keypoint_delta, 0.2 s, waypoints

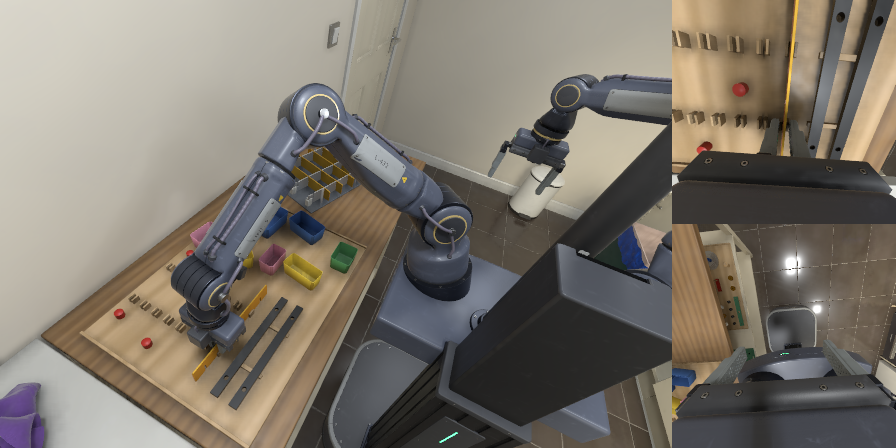R 524 411 643, 0 100 0, 90 0 -43, 110. L -145 654 280, 0 100 0, 89 0 -45, 14. Base. Camera 695, 10 70 71, 99 -15 0

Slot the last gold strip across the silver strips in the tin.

R500500500 L500500500488500506513500494 B500500500
